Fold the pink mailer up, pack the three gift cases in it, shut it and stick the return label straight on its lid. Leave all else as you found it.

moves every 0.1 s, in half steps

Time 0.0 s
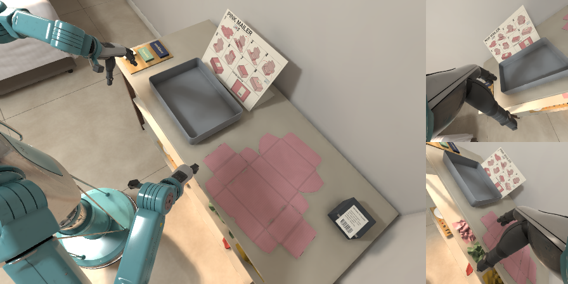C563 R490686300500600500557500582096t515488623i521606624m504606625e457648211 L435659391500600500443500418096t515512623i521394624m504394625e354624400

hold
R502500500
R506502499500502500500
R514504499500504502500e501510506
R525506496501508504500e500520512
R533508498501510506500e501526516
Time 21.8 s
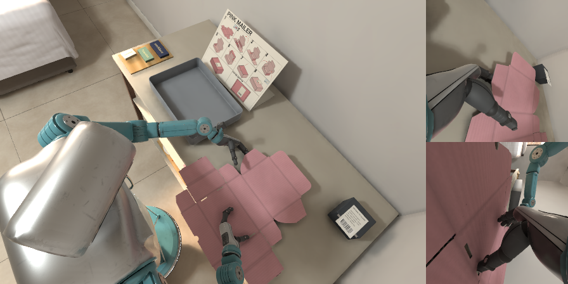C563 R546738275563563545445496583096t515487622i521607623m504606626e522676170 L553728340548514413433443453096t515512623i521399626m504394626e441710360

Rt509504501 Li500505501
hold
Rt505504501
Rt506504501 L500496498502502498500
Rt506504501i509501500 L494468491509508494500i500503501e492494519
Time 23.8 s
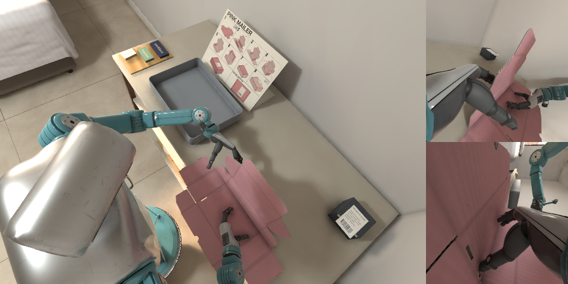C563 R546739275562563546445494583096t512489621i521606624m504606626e522677170 L529708322491540409400495508096t515512623i522403626m504394626e439704369

L474520473510536490500i499502501
L473524473512534490500i499503501
Ri509498500 L472528475516534493500i499504501
Ri509497501 L472536475520532493500i499501500
Ri509495501 L472546477522528492500
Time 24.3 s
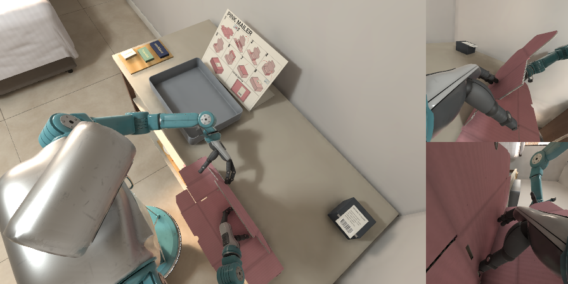C563 R546739275563563546445494583096t512489621i521606623m504606626e522677170 L520715316468552421407501537096t515512623i521404627m504394626e443703367

Ri509492503 L474550477522524492500
Ri508491503 L479544482518514493500
Ri508489503 L484534487513506494500
L491520494509502496500
Ri508489502 Li499500500
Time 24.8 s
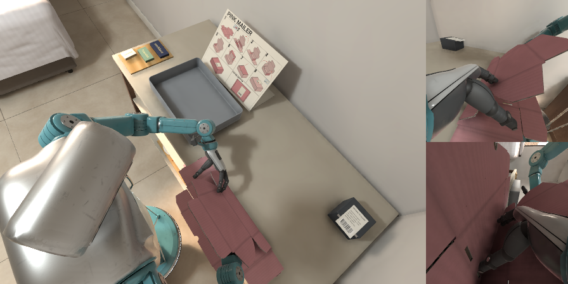C563 R545739276562563546445493583096t513488621i521604624m504606626e522677170 L515724312464565433412501548096t515512623i521402626m505393625e442705366

Ri508489503 Lm499501500
Ri508487503 Lm498501500
Ri507486503
Ri507486503 L507498505497498508500
Ri507486503 L523476517486494512500
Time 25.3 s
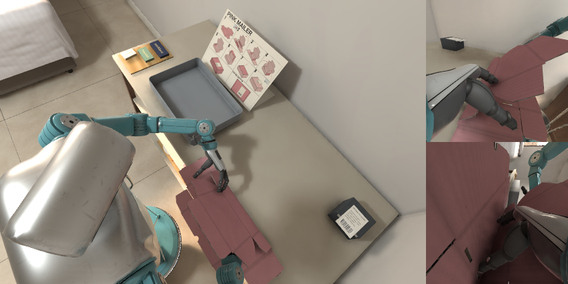C563 R545739276562563547445493583096t513488621i521603625m504606626e522677170 L516723313464563431412501547096t515512623i521402626m504393625e442705366

Ri507486503 L536458525477486514500
L538454525477476512500
Rt505505501 L534462527480470511500i501500500m501500500
Rt502505501 L532468526480468509500
Rt506505502 L530476524484468509500
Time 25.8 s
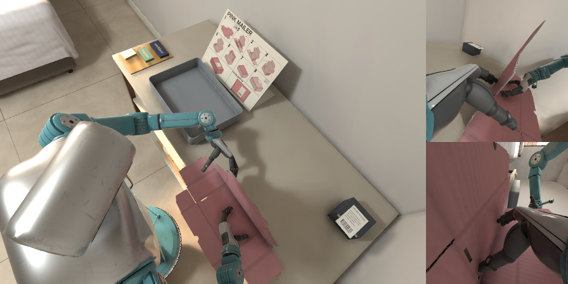C563 R545739276562563547445493583096t512487621i521603625m504606626e522677170 L525712319477544413403499525096t515512623i520401626m504394625e443704366

Rt507505502 L526482523488466510500e477504512
L524486523490466512500
L524490523492466513500i501499500
L524492523493466515500i501497499
Rt505505502 L524494525493464515500i500494499
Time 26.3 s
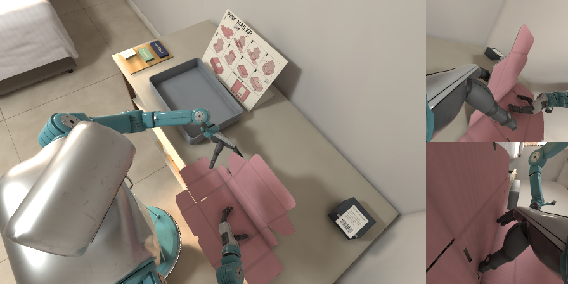C563 R545739276562563547445493583096t513487621i521603625m504606626e522677170 L532708325500536407401488495096t515512623i521399626m504394625e438705369

R501512492t504505501 L524498527491466515500i500494499
R498498489492506501500 L524500527491466515500
R496484489489506502500 L519500532491468515500
R497478493486506508500t500500501i504489502 L505502542492472513500
R504476503485504514500t499497501i503494501 L485504558494478509500
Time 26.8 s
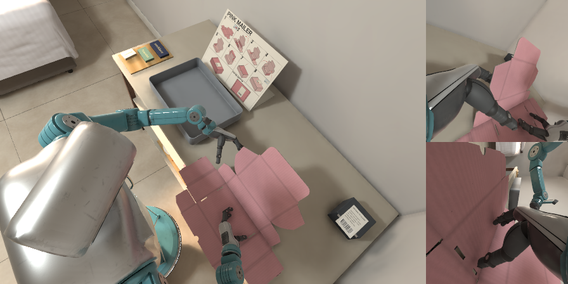C563 R545735275561569540448496585092t516492623i528590628m504606626e523673170 L537708334523530407408475469096t515512623i521396625m504394625e433705371

R508478510484500521500t496496501i498506500 L464504575497486506500
R510482512481500525500t499497500i496513498 L454504565504490499500t500495501i500505501m500505500
R510484514481500527500i495514497 L453508524516490491500t500490502i500511501m500510500
R507486516480498529500i495510497 L456510486527490487500t500488501i500511500m500512500
R509484516482498529500e523514531 L458510472530490483500t500487500m500512500
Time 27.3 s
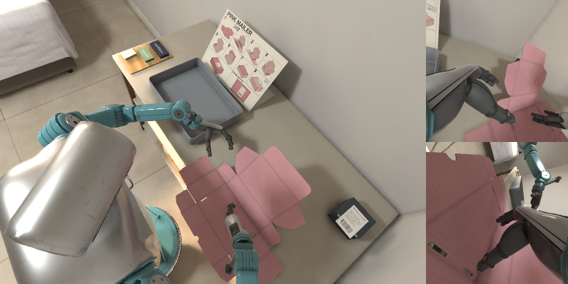C563 R547731277543586527448498586096t515488623i522605625m504606626e531669176 L525710342534540415411485457081t515502625i521408626m504404625e418706376

R506486513485498524500 L458510472530490483500t500490500i500507499m500512500
R503494507492500513500 L458510472530490483500t500489500i500511500m500512500
L458510472530490483500t500498500i500507500m500507500
R500500500 L459510470532490483500t500491500i500504500m500501500
L458510472532490483500t499500500i500501500m500501500
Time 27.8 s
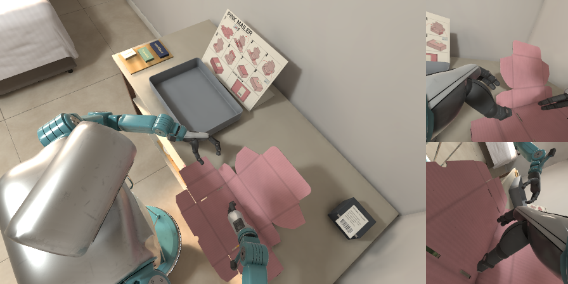C563 R547730279535591523448499585096t515488623i521606624m504606626e533671179 L515713335549555432415512448059t515490625i521417625m504416625e404712370

L458512472530490483500t500497500i500504500m500504500
L466510477525492486500t500501500i500501500m500502500
L482504489t501487498i500508499m500504499
L496502497t500499500i500502500m500502500
Lt500497500i500503500m500502500
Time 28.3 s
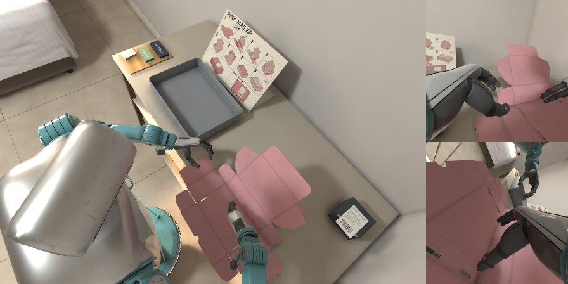C563 R547730279536591523448499586096t515488623i521606624m504606626e533671179 L510715332557559443419526447048t515484624i521422625m504420625e395716362

Lt499503500i500498500
Lt500501500i500499500
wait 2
B497500501
B485501503
B470502505
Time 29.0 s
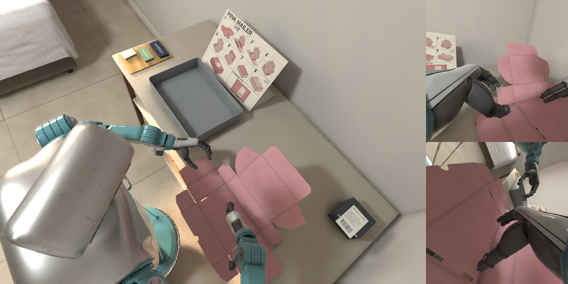C563 R544730277535591523448499585096t515488623i521606624m504606626e532671179 L506715331557560443419525447050t515486624i521421625m504421625e393716361

B457503507
B451503509
B453503509
B462502507
B477501504
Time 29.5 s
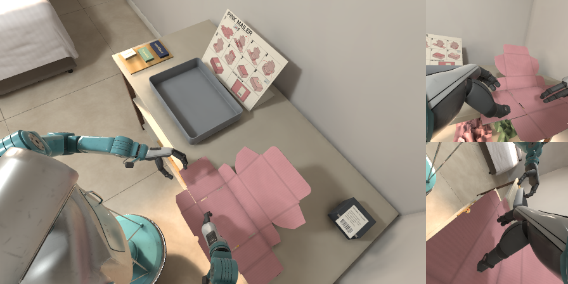C563 R522730268535590524445499584096t515488623i521606624m504606626e514671169 L483714320559559445421526444050t515486624i521421625m504421625e369716347

hold
R504504503500500502500
R504502503
hold
hold
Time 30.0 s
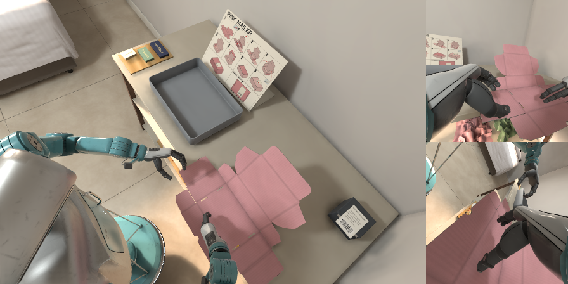C563 R523730268534591524445498584096t515488623i521606624m504606626e513671168 L483714320558559445421526444050t515486624i521421625m504421625e368716346

hold
R525508517494500509500 L503518460512500490500
R547512531487500516500 L507534416522498480500
R558514539486500520500 L511542396527498474500
R556514539486500520500 L511540398529498475500
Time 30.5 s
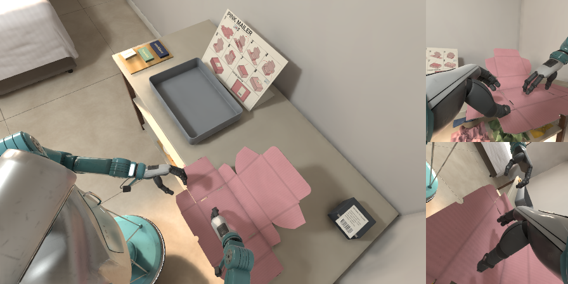C563 R532733274524596517445499584096t515488623i521606624m504606626e517676177 L485721304567558455427545449050t515486624i521421625m504421625e366723329

R552516538486500520500 L508542402527498476500
R548518535487500518500 L509546406524498478500
R536522525490500512500 L513552421519498483500
R523524517493500507500 L514558435514500488500
R511528506 L515566452
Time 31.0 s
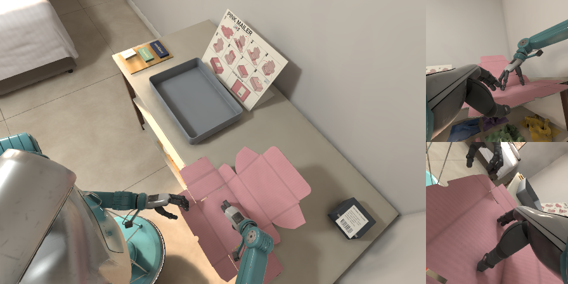C563 R540737280512599508445500583096t515488623i521606624m504606626e521681194 L489733285576555466435564458050t515486624i521421625m504421625e365725299

R504528503 L517566464
R500526498 L511544482
Rt501500500m499500501
R500524498
Rm498501501
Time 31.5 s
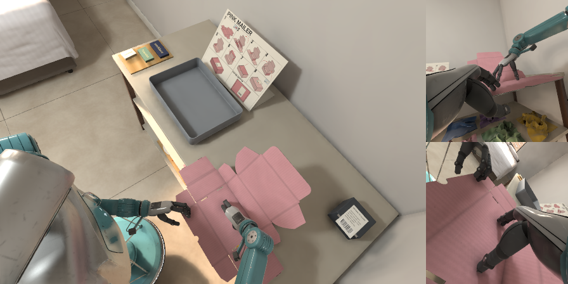C563 R541738281511599510445498583096t515487623i521606624m505606625e521682195 L490742280577554466436564458050t515486624i521421625m504421625e368724292

hold
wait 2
Rt502502500
Rt502502501m498502502 L506502503
Rm497502502 L508502503
Rt502503501i500499500 L506502503
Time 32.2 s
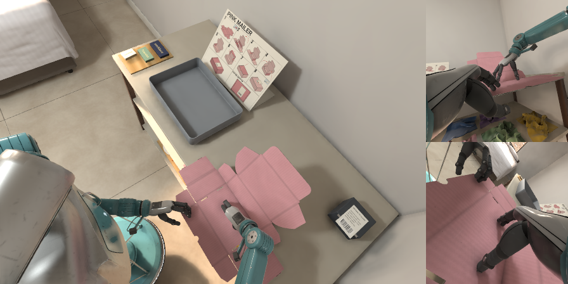C563 R541738281511599511445497583096t515487623i521606624m505606625e521682195 L491742280577554466436564458050t515486624i521421625m504421625e368725293

hold
hold
Ri500501500
Rt502503501m497503501
hold
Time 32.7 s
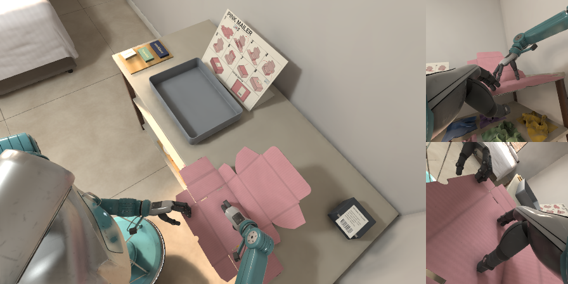C563 R541738281511599511444497583096t515487622i521606624m504606626e521682195 L491742281577554466436564458050t515486624i521421625m504421625e368725293

hold
Rt503504501m497503500
hold
Rt503505501 L504500503
L521498510
Rt503506501m499500501 L541494520
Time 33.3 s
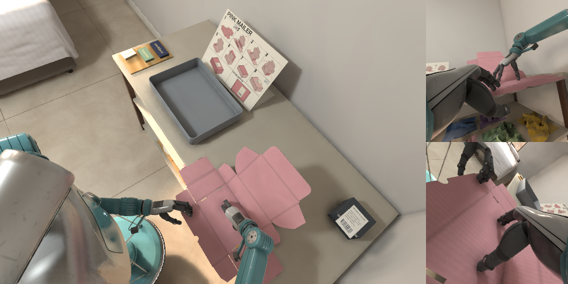C563 R541738281512599510445498583096t515488623i521607624m503609625e521682195 L494742282577554466436564458050t515486624i521421625m504421625e369725294

Rt503505500 L549486523500498498500
Rm499499501 L541478520
Ri500499500m499498501 L528462513
Rt503505501m499497501 L517444509
Rt502505502i500498501 L518436511t500497500
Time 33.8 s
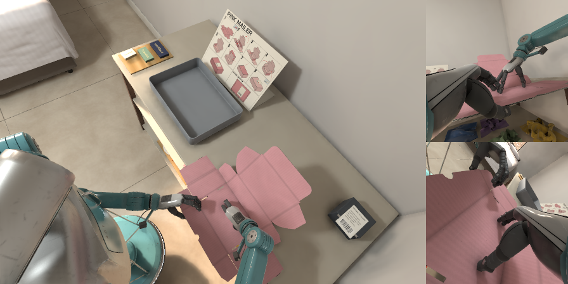C563 R541738281512599509445499583096t516488622i521606624m503609625e521682195 L501732286577554467436565458054t514490624i521421625m504421625e377727298

Rm500496502 L527438517
Rm501496502 L538446525t501494500
L547454531t502493500e554502549
Rm502496501 L556468537t502490500e560498550
L560484539t502489500e559494541
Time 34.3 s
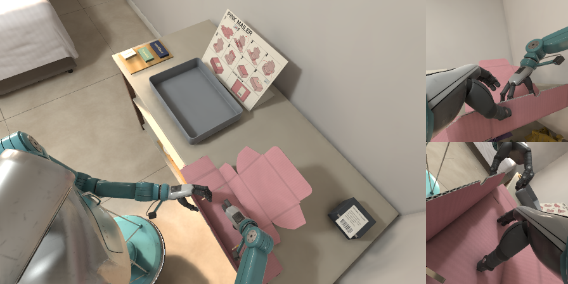C563 R541738281512599510445499584096t516488622i521605624m502608625e521682195 L512721293577554466436565458055t515491624i521421625m504421625e388727309

Rt502505501m503495501 L558500537t502488500
Rm503495502 L555512534t501488500
L546518529
Rm503494502 L534520525t499490499
Rm503493502 L521516516t498493499
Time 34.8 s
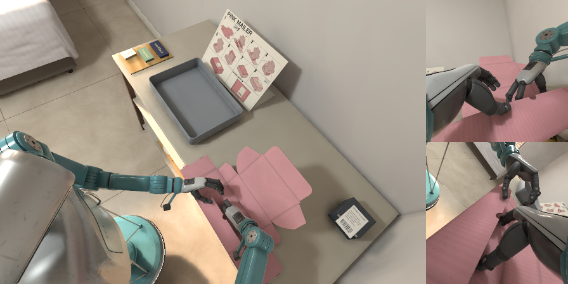C563 R541738281512599510446499584096t516489623i521606624m503609625e521682195 L522724299577554466436565458047t519483625i521421625m504421625e399725315

Lt496495499
Lt494496499
Rt501504501m504492502 Lt493497499
Rt501505501 Lt492497499
Rm504491502 L502506502t491498499
L483494493
L465484481t491499500
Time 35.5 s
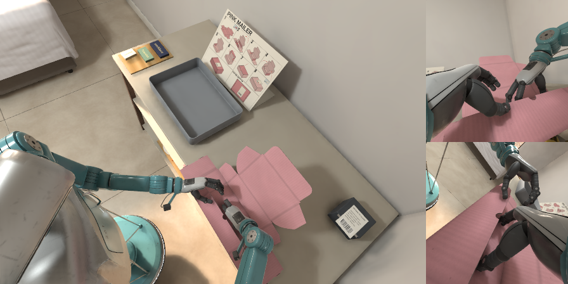C563 R541738281512599510446498584096t516488622i521606624m504608625e521682195 L521723298577554466436564458046t516481624i521421625m504421625e398725314

Rt500505501m504491501 L450486473t493501500
Rm504490501 L444494471500500500500t496502500
L443506477t498503500
Rt500506501m503490502 L442514485t500503500
L441516501497500504500t502503500
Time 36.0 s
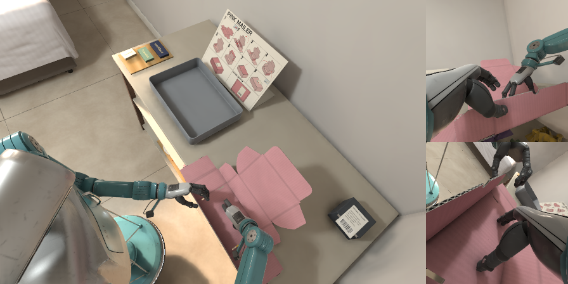C563 R541738281512599510446499584096t516488622i521605624m505607625e521682195 L506722292577554466436564457048t510484624i521421625m504421625e384728308

Ri500500499 L439512521494500509500t504502501
Rt499506501 L438504548489500518500t504501501
L437498564483502525500t503501500
Ri500499500m502490502 L439496566480502529500t502500500e458480596
Ri500500501 L443504557480500529500e462476583
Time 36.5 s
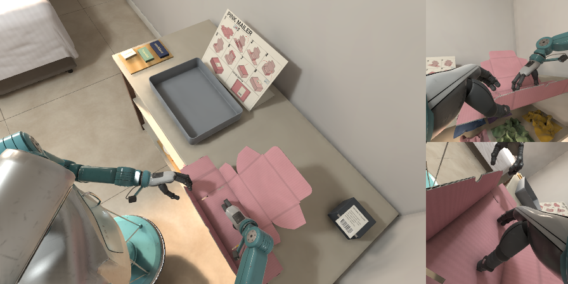C563 R541738281512599510446499584096t516488622i521605623m505607625e521682195 L489723304567562459427547451050t514486624i521421625m504421625e370725324

L449516535482500529500
Ri500499501m502489503 L457530514482500531500
Ri499500500 L464546495482500533500
L470550484484500530500
L484532487490500519500
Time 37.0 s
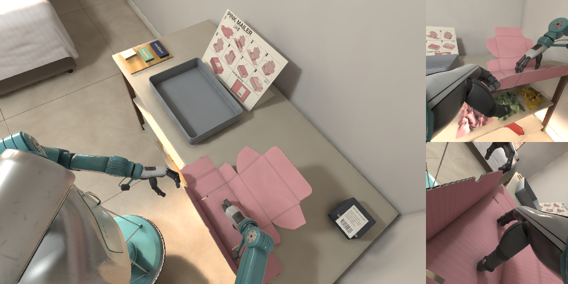C563 R541738281512599510446498584096t515488622i521605624m504606625e521682195 L476732306549570449418518446050t515486624i521421625m504421625e364722332

Ri500501500 L497512495
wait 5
Rm502490502
hold
hold
hold
hold
Rm502490501
hold
hold
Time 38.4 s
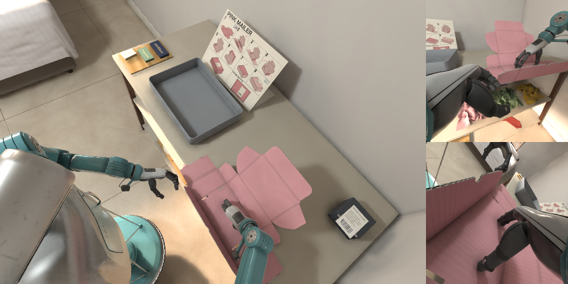C563 R541738281512599510446498584096t515488622i521606624m504606625e521682195 L476733306547571448417515446050t515486624i521421625m504421625e364722332

Rm501490502
Ri501500500
hold
hold
Rm502489502
Ri500499500
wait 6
Ri500499500m502489503
Ri500497500
Ri500496501
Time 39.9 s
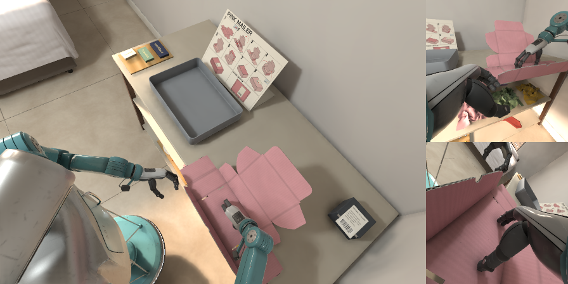C563 R541738281512599510445498584096t515488622i521604624m504606626e521682195 L476733306547571448417515446050t515486624i521421625m504421625e364722332

Ri500500501
Ri500503500
Rt501505501i500502500
Ri500501500
Rm503490502
hold
L505502497
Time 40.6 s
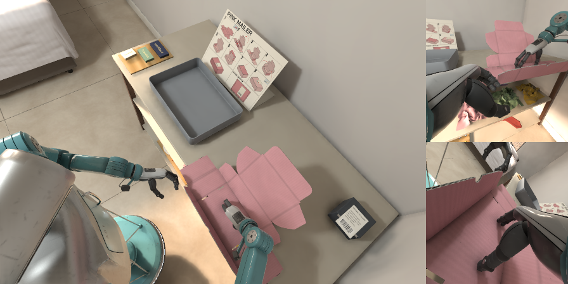C563 R541738282512599510446498584096t515488622i521605625m504606626e521682195 L476733306547571448417515446050t515486624i521421625m504421625e364722332

Ri500502499m502490501 L521504484502500502500
L542504471503502505500
L553498479503502505500
L556492496504502503500
Ri500503499 L557486511
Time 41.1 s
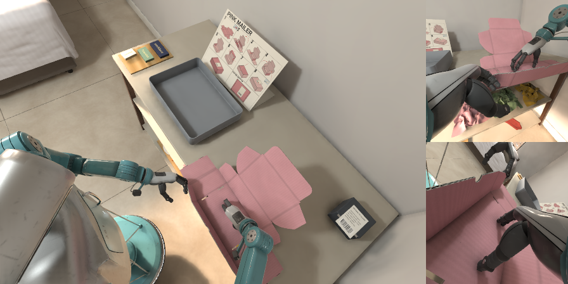C563 R541738282512599510446498584096t515488622i521604625m504606625e521682195 L485733302545573449416514447050t515486624i521421625m504421625e375725328

Ri500504499 L561484513502500498500
L563484501503500494500
L562486483506500491500e553500489
Ri501500500 L555494465508500489500i501498500e545498490
Ri500499500m502491502 L545500453509500485500e534502480
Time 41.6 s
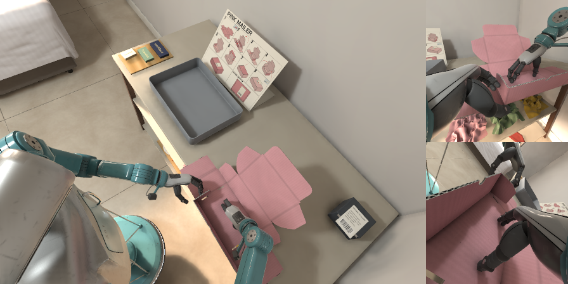C563 R541738282512599510446498584096t515488622i521607624m504606625e521682195 L502729299549573452417522448049t515486624i521422625m504421625e390725327

Ri500498501 L531508443509500485500e516508458
L519512439506500487500e504510446
L510508459504500491500
L505506487503500496500
hold
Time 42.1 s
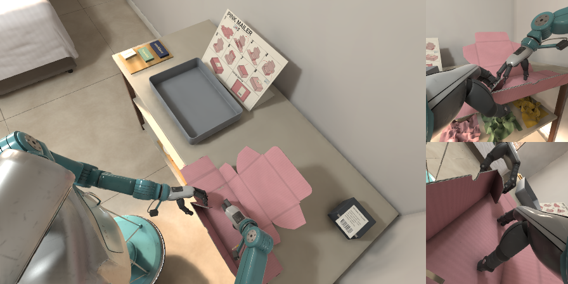C563 R541738282512599510446498584096t515489622i521606624m504606625e521682195 L505731289555570456420531449051t515486624i522420625m504421625e392726319

L502502500i500500501
Li500501501
L502502500500500502500t500495500i499500500m500504500
L504502501497500504500t500490500m500510500
L508502503495500507500t500488500m500512500
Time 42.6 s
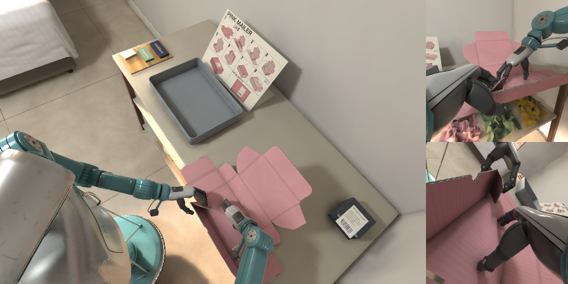C563 R541738282512599510446498584096t515489622i521606624m504606625e521682195 L505731289554571455419529449042t515480624i521419625m504427625e392726319

L508502503495500507500t500489500m500512500
L508502503497500508500t500490500m500498500
L506502503497500508500t500495500i500501500m500501500
L508500503497500508500t500498499i500505500m500501499
Rt501505501m502491503 L508500503495500507500m500506499
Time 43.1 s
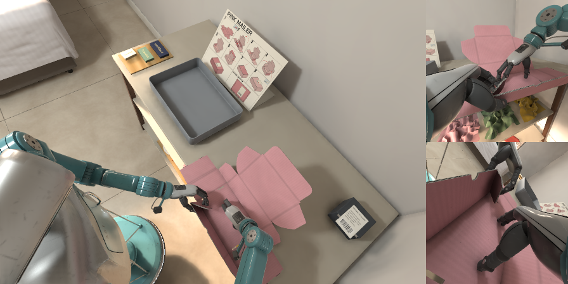C563 R541738282512599510446498584096t515489622i521606624m504606625e521682195 L507731290550573452418522448030t515471624i521422625m504431625e396725320

L508500503495500507500t501495498i500508499m500507498
L508500503497500508500t501492498i500506499m500506499
L507500505497500506500t501491498i500505499
L507500505495500505500t501491498i500504500m500504500
Rm502491502 L508502503495500507500t500492498i500504500m500505499
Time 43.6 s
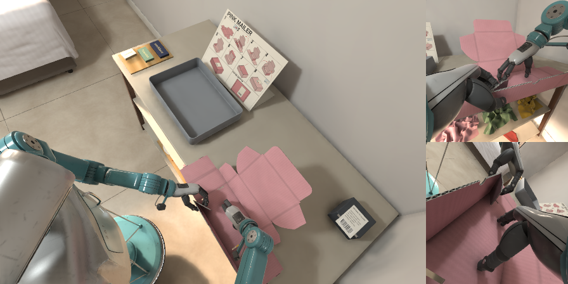C563 R541738281512599510445498584096t515489622i521606624m504606626e521682195 L508731291546573449417515447018t516466623i521430625m504436625e399724321

L508502503497500508500t500492497i500504499m500506498
Rm502491501 L508500503497500508500t500491497i500505499m500507498
L507500505497500508500t500493498e515492517
L507500505497500506500e514492521
L505500505497500504500t500493499i500502500m500504499
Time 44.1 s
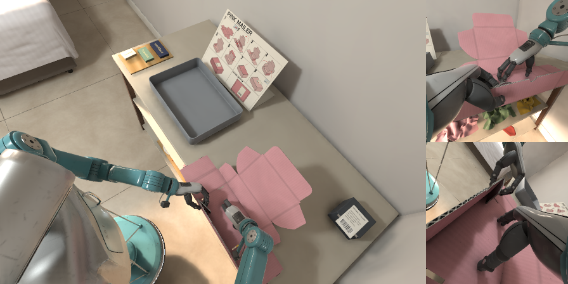C563 R541738281512599510446498584096t515489622i521606624m504606625e521682195 L509731291541574447416509447009t516462622i521435624m504441624e402723324

Lt500489497i500504499m500505498
Lt500488496i500504499
L500502500502500498500t500494498i500502500m500503499
Rt502504501 L496502499503500494500t500502500i500498500m500499500
L492502501506500491500t500504501i500497501m500498501
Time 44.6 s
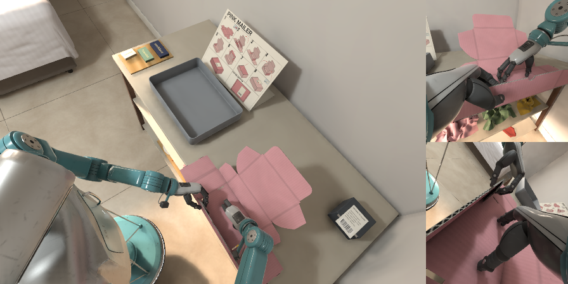C563 R541738281512599510446498584096t515489622i521606624m504606625e521682195 L508731291542574447416510447005t516459622i520438623m504442624e402723324

L492502501508500489500t500504500i500496500m500497500
L492502501508500489500t500503500i500496500m500497500
L492500501506500487500t500503500i500496500m500497500
L491498504506500489500t499511501i500490501m500489500
L490496510505500493500t499520501i500482501m500484500
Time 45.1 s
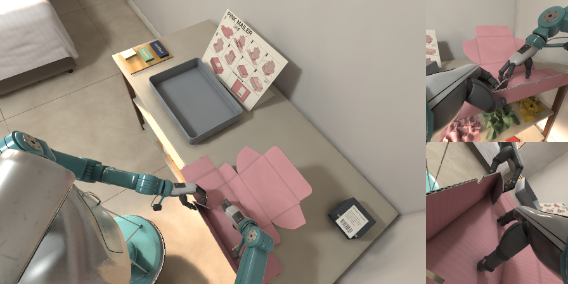C563 R541738282512599510445498584096t515489622i521606624m504606625e521682195 L506730292551572453418523448025t516470623i521428624m504433625e396725323

L488494522t499522501i501479501m500485500
L485490538495500505500t500513500
L484488552487500514500t500504500i500497500
L490488563483502517500i500504500e504478566
L505490574483502515500i500506500e511472571
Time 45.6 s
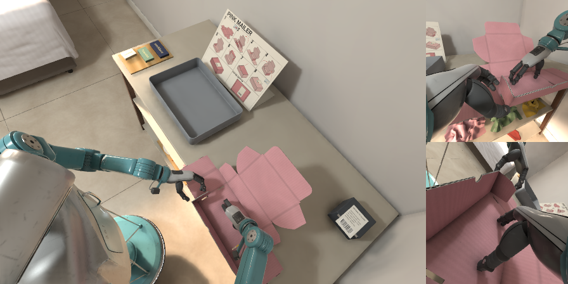C563 R541738282512599510445498584096t515489622i521606624m504606625e521682195 L502727304544572446416512447054t515486624i521414625m504420625e393722333

L530492589486500512500i500505500
Ri499501500 L549496597490500508500i500505500
L559498600493500507500i500505500
L561500599493500505500
L567504592493500503500
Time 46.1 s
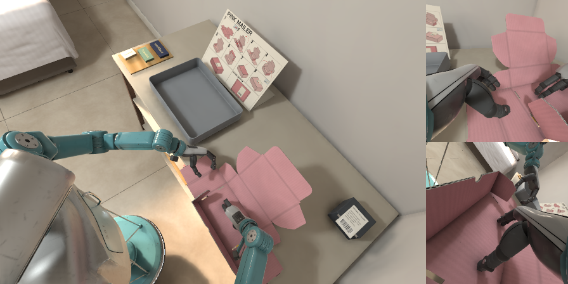C563 R541738282512599510445498584096t515489622i521605624m504606625e521682195 L515726329540570440415502447050t515486624i521421625m504420625e403713348

L572512584495500503500
Ri500501499 L580520574496500501500
Ri501502499 L582528562496498499500
L581532547
Ri501503499m501492502 L577532535498498500500
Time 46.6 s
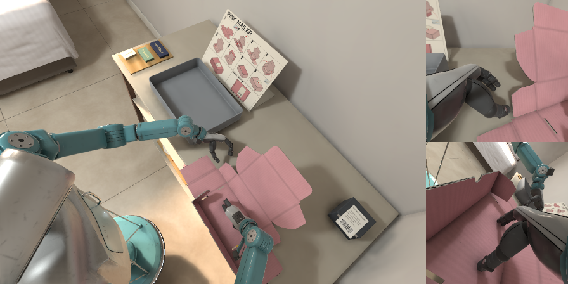C563 R541738282512599510445498584096t515488622i521604625m504606625e521682195 L535731346539567437415499447050t515486624i521421625m504420625e422701350

L569528511
Rt501505501 L558526484500500502500
Ri501503499 L535516464497500504500
L511504453495498507500
L484494454488498510500
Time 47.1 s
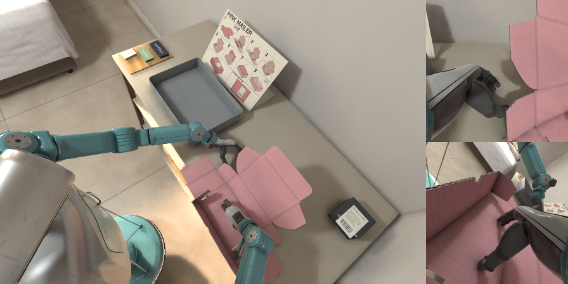C563 R541738281512599510445498584096t515489622i522607624m504607625e521682195 L544734339537566434416494446050t515485624i521421625m504420625e436693342

Ri499500500m502492502 L470484456484498511500
Ri499499501 L471484450480498511500
L485486440476498508500
L504494436473498505500t501501501
Rt502504501 L522500437473496501500e515502474
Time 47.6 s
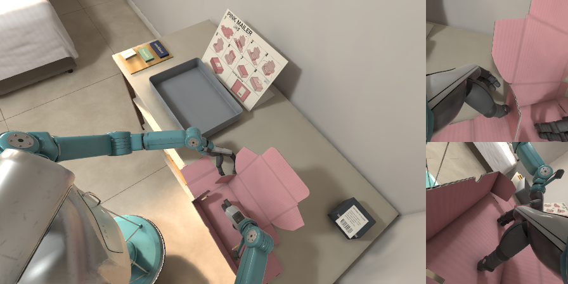C563 R541738281512599510445498584096t515489622i521606624m504606625e521682195 L539730324535553423418478448049t514485624i521421625m504420625e430700341

L537508442478496496500e527490473
L546512451483496493500t501502500e538478470
L534512472
Rm502492502 Lt501501500
Lt501500500
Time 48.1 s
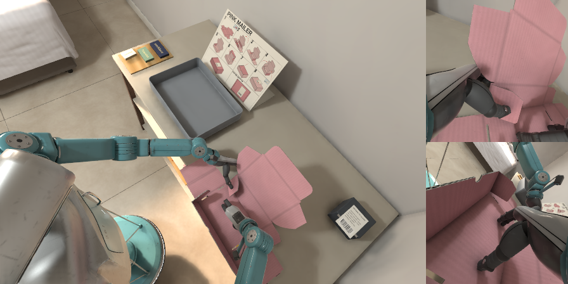C563 R541738282512599510445498584096t515489622i521606624m504606625e521682195 L546732316538544419418475448052t515487625i521421625m504420625e436697336

Lt501499500
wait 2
Lt501498500
L502504498
hold
Lt500498500
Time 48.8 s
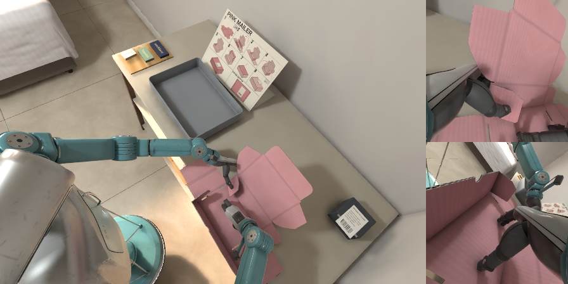C563 R541738282512599510445498584096t515489622i521606624m504606625e521682195 L546732316538544419418475448051t516486625i521421625m504420625e436697336

hold
hold
L502504500498500502500i500502500m500502500
Lt499500500i500508500m500508500
L502506498497500504500i500512501m500512501e501494508
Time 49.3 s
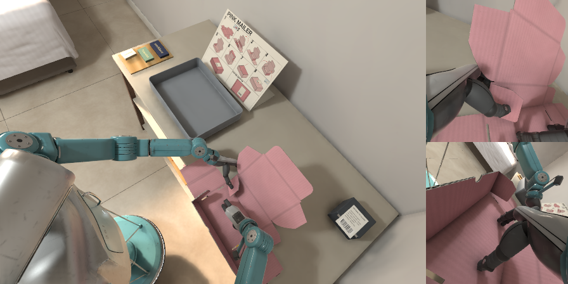C563 R541738282512599510445498584096t515489622i521606624m504606625e521682195 L546732316538543418418474449046t516486625i521425625m504425625e436697335

L500506498495498503500i500511500m500512500e502492511
L500506502495498503500i500512500m500512500e501494508
Rt502504501 L500506500497500504500t500496499i500501499m500500499e501494504
L502506498497500504500t500492499i500501499m500498499e504496503
L502504500495500503500t500489499i500501499m500499499e504494503
